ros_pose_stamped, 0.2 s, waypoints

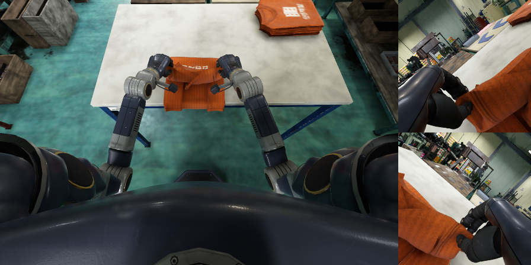R 590 -95 916, 48 13 -87, 84 23 50, 1, tips 18 45 121, 22 62 126, 4 60 125, -12 56 122, -27 56 109. L 592 131 916, 48 -12 -87, -84 22 -49, 1, tips 17 -45 122, 21 -61 126, 4 -61 126, -13 -54 122, -27 -55 109. Base. Head 0 69. Camera 89 0 1452, 36 0 -93, 0 -100 0
right_pose: {position: {x: 0.5897, y: -0.0948, z: 0.9161}, orientation: {x: 0.587, y: 0.767, z: 0.204, w: 0.158}}
right_gripper: {position: 0.0014}
right_thumb: {thumb_x: 0.0176, thumb_y: 0.0448, thumb_z: 0.1210}
right_index: {index_x: 0.0224, index_y: 0.0622, index_z: 0.1260}
right_middle: {middle_x: 0.0041, middle_y: 0.0601, middle_z: 0.1253}
right_ring: {ring_x: -0.0125, ring_y: 0.0555, ring_z: 0.1220}
right_little: {little_x: -0.0274, little_y: 0.0561, little_z: 0.1093}
left_pose: {position: {x: 0.5924, y: 0.1314, z: 0.9159}, orientation: {x: -0.592, y: 0.765, z: -0.201, w: 0.157}}
left_gripper: {position: 0.0008}
left_thumb: {thumb_x: 0.0169, thumb_y: -0.0449, thumb_z: 0.1216}
left_index: {index_x: 0.0212, index_y: -0.0609, index_z: 0.1260}
left_middle: {middle_x: 0.0042, middle_y: -0.0605, middle_z: 0.1259}
left_ring: {ring_x: -0.0127, ring_y: -0.0544, ring_z: 0.1218}
left_little: {little_x: -0.0273, little_y: -0.0551, little_z: 0.1091}
base: {forward: 0.0000, left: 0.0000, turn_left: 0.000}
head: {pan: 0.000, tilt: 1.200}

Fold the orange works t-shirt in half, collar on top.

right_pose: {position: {x: 0.5853, y: -0.0945, z: 0.9058}, orientation: {x: 0.584, y: 0.762, z: 0.223, w: 0.170}}
right_gripper: {position: 0.0000}
right_thumb: {thumb_x: 0.0181, thumb_y: 0.0637, thumb_z: 0.1116}
right_index: {index_x: 0.0203, index_y: 0.0446, index_z: 0.1195}
right_middle: {middle_x: 0.0045, middle_y: 0.0523, middle_z: 0.1218}
right_ring: {ring_x: -0.0121, ring_y: 0.0547, ring_z: 0.1220}
right_little: {little_x: -0.0270, little_y: 0.0567, little_z: 0.1093}
left_pose: {position: {x: 0.5870, y: 0.1312, z: 0.9057}, orientation: {x: -0.588, y: 0.760, z: -0.217, w: 0.170}}
left_gripper: {position: 0.0000}
left_thumb: {thumb_x: 0.0182, thumb_y: -0.0646, thumb_z: 0.1114}
left_index: {index_x: 0.0201, index_y: -0.0426, index_z: 0.1188}
left_middle: {middle_x: 0.0041, middle_y: -0.0520, middle_z: 0.1223}
left_ring: {ring_x: -0.0121, ring_y: -0.0530, ring_z: 0.1220}
left_little: {little_x: -0.0272, little_y: -0.0551, little_z: 0.1091}
base: {forward: 0.0001, left: 0.0000, turn_left: 0.000}
